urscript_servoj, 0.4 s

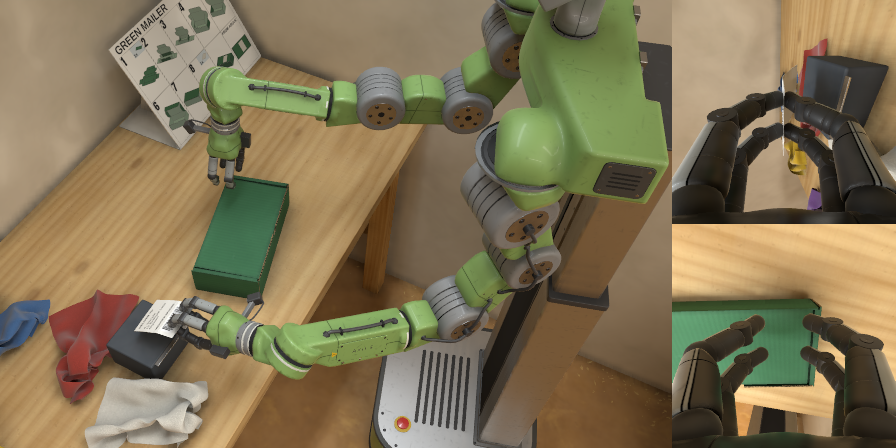R joints -12 24 56 22 41 -121 144, 636 -78 960, 8 0 -100, 0 -100 0, 35, tips 19 -25 147, 18 26 147, -18 25 147, -18 -25 147. L joints 31 -22 45 79 74 -64 -42, 608 311 985, 92 -25 -31, -30 8 -95, 0, tips 18 5 145, 18 -7 146, -18 -6 146, -18 6 146. Torso joints 744. Base. Camera 232 900 2113, 10 -61 -79, -98 -19 2
servoj([-0.2175, 0.4234, 0.9717, 0.3886, 0.7083, -2.1120, 2.5074]) # right
rq_move(184) # right
set_thumb([0.019, -0.025, 0.147]) # right
set_index([0.018, 0.026, 0.147]) # right
set_middle([-0.018, 0.025, 0.147]) # right
set_ring([-0.018, -0.025, 0.147]) # right
servoj([0.5339, -0.3763, 0.7834, 1.3862, 1.2915, -1.1187, -0.7284]) # left
rq_move(255) # left
set_thumb([0.018, 0.005, 0.145]) # left
set_index([0.018, -0.007, 0.146]) # left
set_middle([-0.018, -0.006, 0.146]) # left
set_ring([-0.018, 0.006, 0.146]) # left
set_torso([0.744])
set_base([0.000, 0.000, 0.0000])

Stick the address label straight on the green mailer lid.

servoj([-0.2177, 0.4238, 0.9711, 0.3888, 0.7078, -2.1111, 2.5071]) # right
rq_move(183) # right
set_index([0.018, 0.025, 0.147]) # right
servoj([0.2229, -0.4930, 0.8475, 1.4503, 0.8547, -0.8008, -0.4561]) # left
set_thumb([0.018, -0.005, 0.141]) # left
set_index([0.018, 0.007, 0.139]) # left
set_middle([-0.018, 0.010, 0.138]) # left
set_ring([-0.018, -0.009, 0.139]) # left
set_base([0.000, 0.000, 0.0001])
